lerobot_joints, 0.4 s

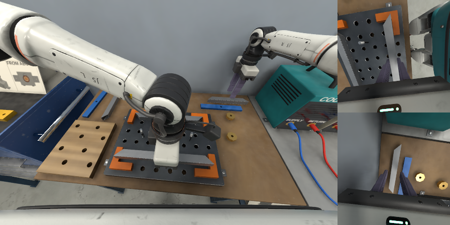R joints 99 31 -112 47 -73 82 -72, 620 -338 921, 1 -1 -100, -100 9 -1, 45. L joints 111 11 -102 122 -76 73 12, 273 1 938, 0 0 -100, -100 8 0, 25. Torso joints 352. Base. Head 0 50. Camera 147 0 1316, 64 0 -77, 0 -100 0
{"right_j1.pos": 99.0, "right_j2.pos": 31.1, "right_j3.pos": -112.3, "right_j4.pos": 46.7, "right_j5.pos": -72.6, "right_j6.pos": 82.4, "right_j7.pos": -71.8, "right_grip.pos": 35, "left_j1.pos": 110.5, "left_j2.pos": 11.1, "left_j3.pos": -101.9, "left_j4.pos": 122.4, "left_j5.pos": -76.3, "left_j6.pos": 73.0, "left_j7.pos": 12.5, "left_grip.pos": 19, "t1.pos": 351.7, "forward.pos": 0.0, "left.pos": 0.0, "turn_left.pos": 0.0, "pan.pos": 0.1, "tilt.pos": 50.0}

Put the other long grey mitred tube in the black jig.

{"right_j1.pos": 99.0, "right_j2.pos": 31.1, "right_j3.pos": -112.3, "right_j4.pos": 46.8, "right_j5.pos": -72.6, "right_j6.pos": 82.4, "right_j7.pos": -71.7, "right_grip.pos": 35, "left_j1.pos": 109.5, "left_j2.pos": 10.6, "left_j3.pos": -103.2, "left_j4.pos": 122.5, "left_j5.pos": -78.0, "left_j6.pos": 72.1, "left_j7.pos": 13.1, "left_grip.pos": 0, "t1.pos": 351.9, "forward.pos": 0.0, "left.pos": 0.0, "turn_left.pos": 0.0, "pan.pos": 0.0, "tilt.pos": 50.0}
